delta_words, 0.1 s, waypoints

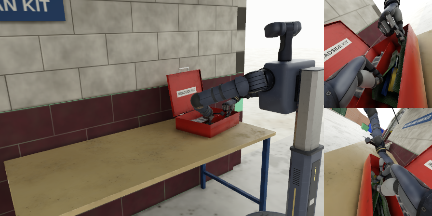R 481 590 1942, -26 92 -30, -81 -38 -46, 0, tips 15 41 125, 22 55 126, 7 45 63, -10 43 56, -22 42 51. L 341 631 1915, 7 90 43, -17 44 -88, 0, tips 15 -39 125, 16 -52 126, 7 -45 63, -11 -43 56, -22 -42 51. Base. Camera 697, -1 25 97, 100 4 0

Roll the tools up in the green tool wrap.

R right 0 open 1t502519493i497481492m500500500r500500500l500500500 L right 4 up 6 near 4 open 1t502478492i504520492m500500501r501501500l501500500 B500500500
